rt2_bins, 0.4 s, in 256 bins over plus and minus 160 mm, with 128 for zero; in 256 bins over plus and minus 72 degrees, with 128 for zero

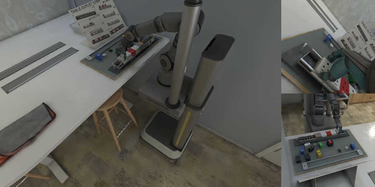R 369 92 1062, 0 -1 -100, 100 0 0, 39, tips 13 14 104, 18 64 105, 4 65 105. Base. Camera -225 619 1607, 42 -48 -77, -80 -60 -6

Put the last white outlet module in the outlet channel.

0 129 128 131 128 128 128 175 125 98 139 129 147 134 128 138 131 128 128 128
